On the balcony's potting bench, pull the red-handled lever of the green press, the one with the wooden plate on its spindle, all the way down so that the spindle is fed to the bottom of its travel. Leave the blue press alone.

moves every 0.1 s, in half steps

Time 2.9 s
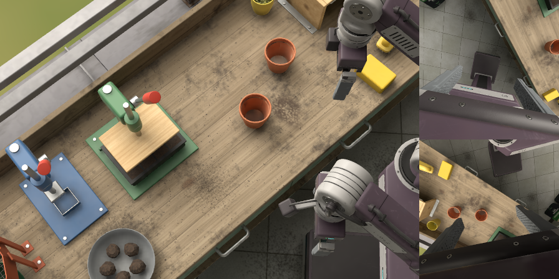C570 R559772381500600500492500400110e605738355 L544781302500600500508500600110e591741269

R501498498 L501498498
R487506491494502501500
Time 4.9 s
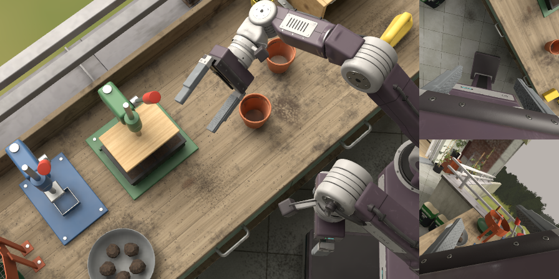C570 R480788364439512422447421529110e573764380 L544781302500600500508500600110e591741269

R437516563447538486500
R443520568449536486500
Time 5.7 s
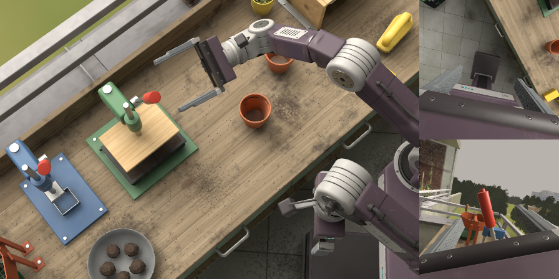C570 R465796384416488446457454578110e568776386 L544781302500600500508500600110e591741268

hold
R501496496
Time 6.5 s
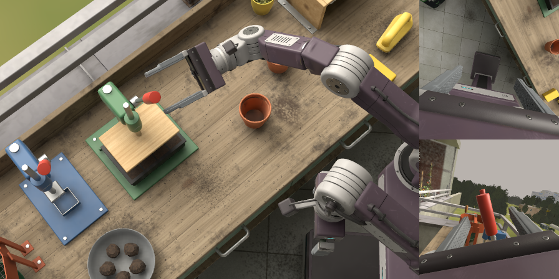C570 R457795378416489446456454577071e565778383 L544781302500600500508500600110e591741269

R458492465
R467494475500500500490
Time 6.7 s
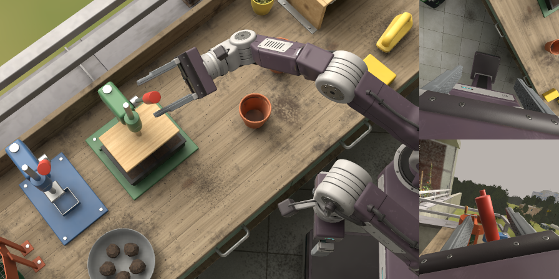C570 R453795375417489446456454577060e562781381 L544781302500600500508500600110e591741269

R480494484
R491496490500502500460
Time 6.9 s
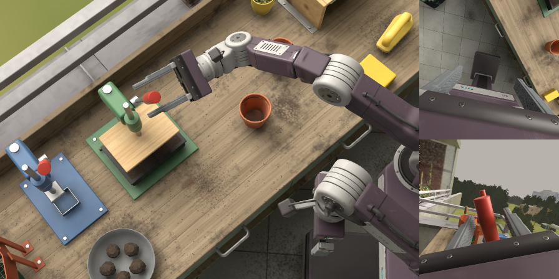C570 R451794374417489446456454577046e561783381 L544781302500600500508500600110e591741269

R496496493500502500460
R499496496500500500469
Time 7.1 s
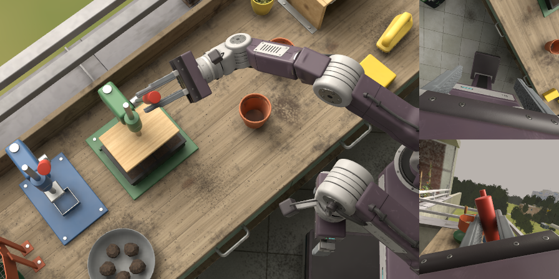C570 R451795374416489446456454577027e561783380 L545781302500600500508500600110e591741269

R498494499
hold
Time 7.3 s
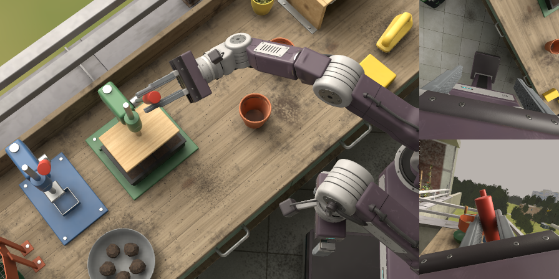C570 R451795374417489446456454577027e561783380 L545781302500600500508500600110e591741269

hold
hold
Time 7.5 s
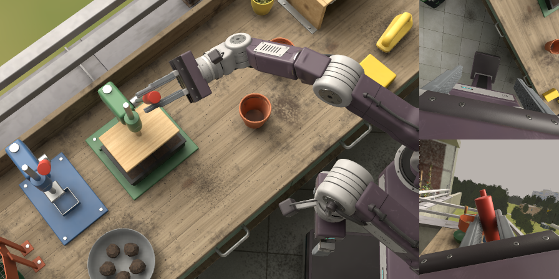C570 R451795374417489446456454577027e561783380 L545781302500600500508500600110e591741269

R507502488506502507500
R518512475514502513500
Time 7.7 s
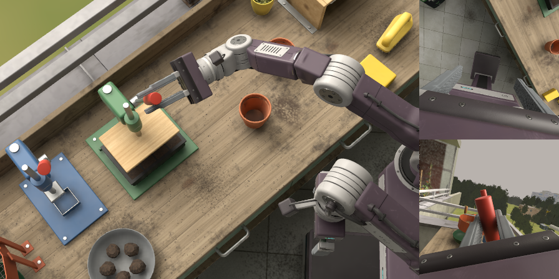C570 R452796372417488446458451576027e561782380 L544781303500600500508500600110e591741269

R533526459523500519500
R539538449529500524500
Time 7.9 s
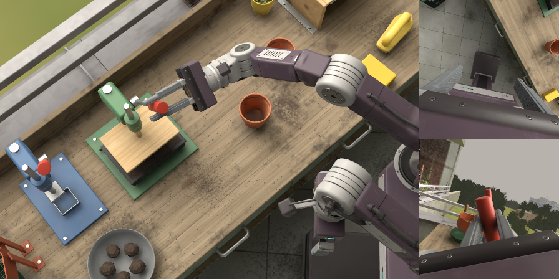C570 R455799368417487446462442572027e561779378 L544781302500600500508500600110e591741269

R542548446531498525500
R541556449533498527500
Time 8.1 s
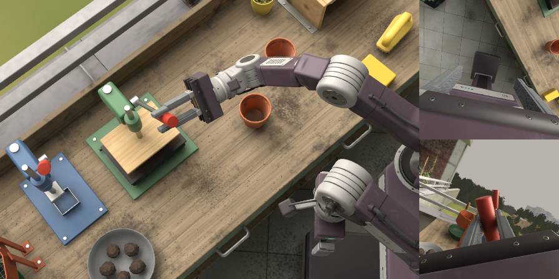C570 R460804363418485444468431565027e561778377 L545781302500600500508500600110e591741269

R539562451533498527500
R536566454533498527500
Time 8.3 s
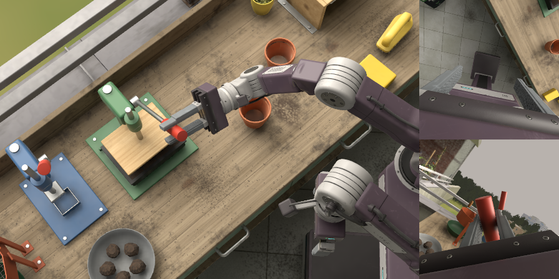C570 R464811358420483442476421557027e561779377 L545781302500600500508500600110e591741269

R531570459533498527500
R528574464533498527500
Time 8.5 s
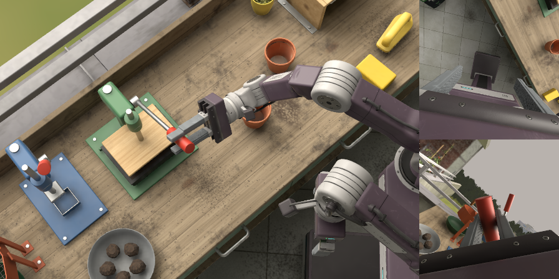C570 R467818355422482440484413547027e559782376 L545781302500600500508500600110e591741269

R523574469533500525500
R518570475531500523500
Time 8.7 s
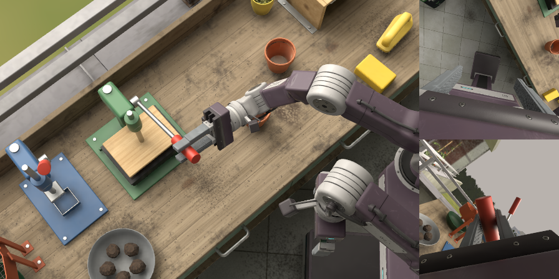C570 R469826352424482438492408537027e557787377 L545781302500600500508500600110e591741269

R514564480528500520500
R511556485523500519500
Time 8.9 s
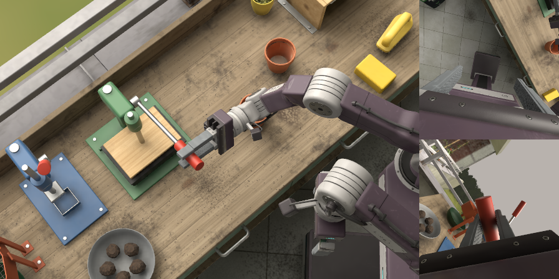C570 R471833350425482436499404529027e556792377 L545781302500600500508500600110e591741269

R508546490520500514500
R504536493515500511500
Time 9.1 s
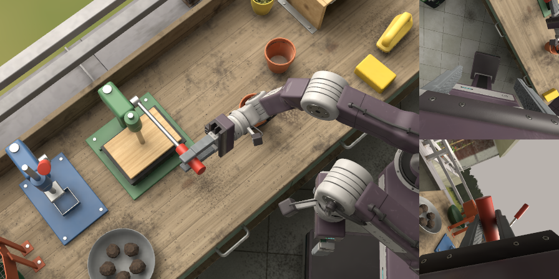C570 R471837349426482435504403523027e555797377 L544781302500600500508500600110e591741269

R503526495512500507500
R501518496507500504500
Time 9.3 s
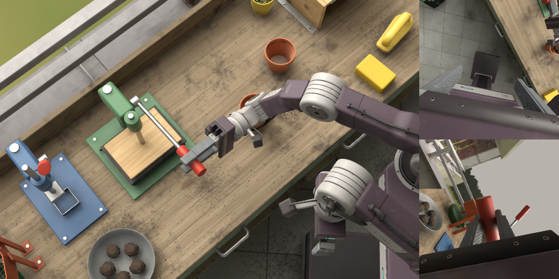C570 R472839349427482435506402521027e555799378 L545781302500600500508500600110e591741269

R501512496507502502500
hold
